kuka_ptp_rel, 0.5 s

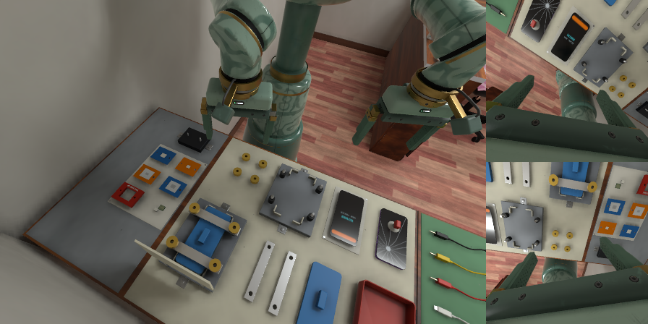R joints 11 -3 -15 78 35 -109 50, 386 -143 245, 0 0 -100, 0 -100 0, 110. L joints 8 -1 -12 85 38 -113 49, 374 174 251, 0 0 -100, 0 -100 0, 110. Torso joints 753. Base. Camera 709 -128 602, -58 0 -82, -7 100 5

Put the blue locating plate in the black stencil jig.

R: PTP_REL {A1 -4.73, A2 2.89, A3 5.13, A4 7.99, A5 3.03, A6 -4.07, A7 -0.07}
R: GRIP(106.0)
L: PTP_REL {A1 -0.30, A2 -1.12, A3 1.39, A4 3.16, A5 1.09, A6 -4.52, A7 1.12}
